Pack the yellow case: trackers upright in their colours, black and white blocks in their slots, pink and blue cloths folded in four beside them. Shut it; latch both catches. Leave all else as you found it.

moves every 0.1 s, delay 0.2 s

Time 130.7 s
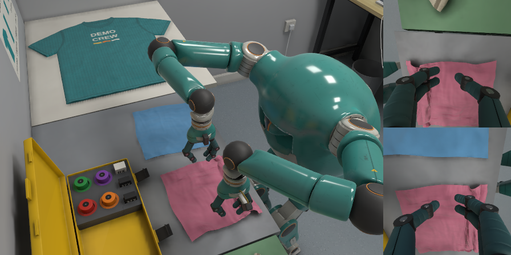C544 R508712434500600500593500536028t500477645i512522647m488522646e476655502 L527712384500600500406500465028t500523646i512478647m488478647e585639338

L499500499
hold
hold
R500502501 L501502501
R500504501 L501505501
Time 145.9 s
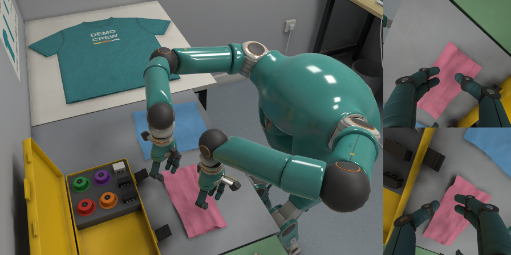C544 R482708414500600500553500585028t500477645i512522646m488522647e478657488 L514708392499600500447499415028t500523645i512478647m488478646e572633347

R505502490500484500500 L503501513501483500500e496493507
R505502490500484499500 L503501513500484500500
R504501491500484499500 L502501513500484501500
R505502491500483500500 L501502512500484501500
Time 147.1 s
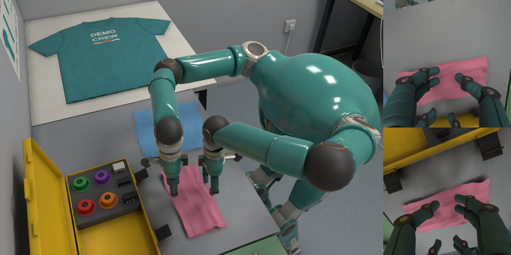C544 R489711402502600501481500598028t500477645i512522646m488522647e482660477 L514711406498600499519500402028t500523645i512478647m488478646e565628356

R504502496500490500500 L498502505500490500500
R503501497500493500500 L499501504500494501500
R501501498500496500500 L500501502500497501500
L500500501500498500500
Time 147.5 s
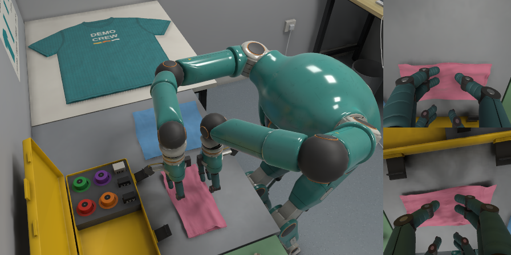C544 R491712400502600501466500594028t500477645i512522646m488522647e483661475 L514712409497600499534500406028t500523645i512478647m488478646e563626358

R500500500
hold
hold
R500502500 L499502499
R500504500 L498504499
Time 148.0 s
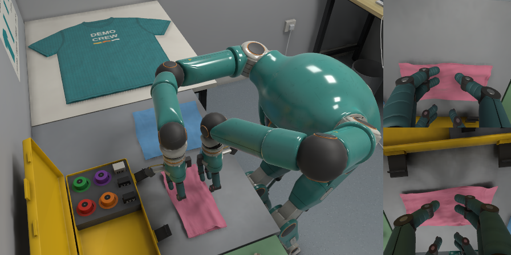C544 R491712400502600501465500594028t500477645i512522646m488522647e483661474 L514712409498600499536500407028t500523645i512478647m488478646e563626359

R501507500 L497507499
R502510500500500499500 L496510499
R502513500 L495512499
R501514500 L494514498
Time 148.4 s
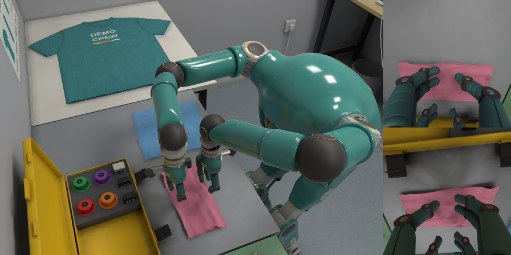C544 R491714400502600501465500594028t500477645i512522646m488522647e483662474 L512714409497600499536500407028t500523645i512478647m488478646e562628359

R501513499 L495513499
R501511499 L496511499500500501500
R501508500 L497508499
R501506500 L499506500
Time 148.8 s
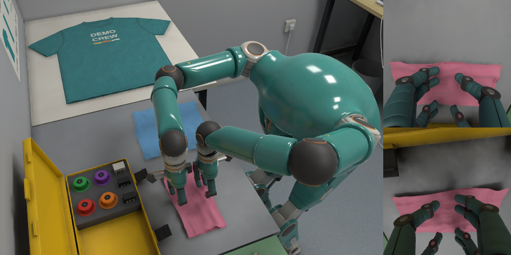C544 R492720400503600501465500594028t500477645i512522646m488522647e483665474 L510720408498600499536500407028t500523645i512478647m488478646e559631359

R500505500 L500505500
R500505500 L500505500
R500504500 L500504500
R500503500 L500503500
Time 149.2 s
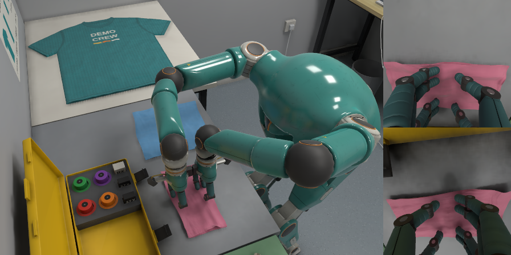C544 R492722400503600501465500594028t500477645i512522646m488522647e483667474 L510722408497600499536500407028t500523645i512478647m488478646e558632359

L500502500
R500502500 L500502500
Rm500501499
hold
L500502499
R500501500i500501501 Li500499501
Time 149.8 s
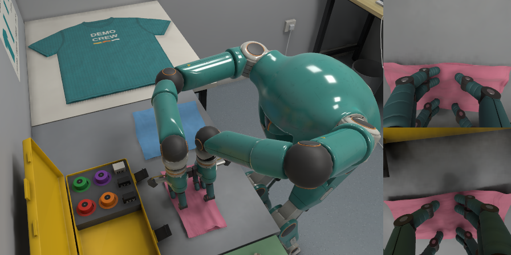C544 R492723400503600501465500594028t500477645i512522646m488522646e483667474 L510723408497600499536500407028t500523645i512479646m488478646e558632359

Rt500503501i500497501m500497501 Lt500496500i500503501m500504500
Rt500504500i500496500
Rt500505500i500495500m500496500 Lt500496500i500504500m500504500
Rt500505500i500495500m500495500 Lt500496500i500505500m500504500
Rt500505500i500496500m500495500 Lt500496500m500504500
Rt500505500i500496500m500495500 Lt500496500i500504500m500504500
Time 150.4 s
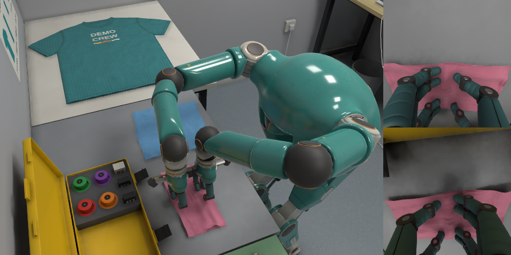C544 R492723400503600501465500594020t500481645i512518646m488519647e483667474 L509723408496600499536501407020t500519645i512482646m488482646e558632359

Rt500505500i500496500m500495500 Lt500496500i500503500m500504500
Rt500505500i500496500m500495500 Lt500496500i500503501m500504500
Rt500505500i500496500m500495500 Lt500496500i500503501m500504500
Rt500505500i500496500m500495500 Lt500496500i500503501m500504500
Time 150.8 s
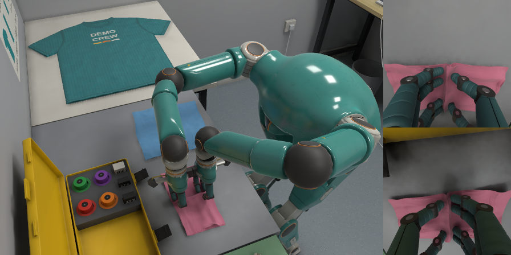C544 R492723400503600501465500594009t500487645i512513646m488513647e483667474 L509723408497600499536500407011t500515645i512487646m488486646e558632359

Rt500505500i500496500m500495500 Lt500496500i500504500m500505500
Rt500505500i500496500m500495500 Lt500495500i500504500m500505500
Rt500504500i500495500m500494500 Lt500495500i500504501m500505500
Rt500501499i500494500m500493499 Lt500495500m500505500
